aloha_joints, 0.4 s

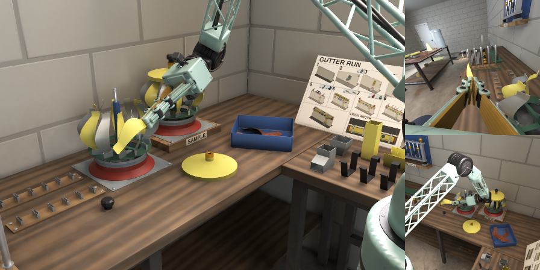R joints 22 56 92 51 87 45, 763 -13 999, -17 91 -38, 95 6 -30, 0. Torso joints 149. Base. Camera -42 624 1371, 64 -67 -38, -73 -69 -1
[0.385, 0.980, 1.599, 0.894, 1.518, 0.793, 0.00, 0.149, 0.000, 0.000, 0.000]

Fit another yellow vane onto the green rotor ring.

[0.353, 0.924, 1.526, 0.755, 1.460, 0.680, 0.00, 0.149, 0.000, 0.000, 0.000]
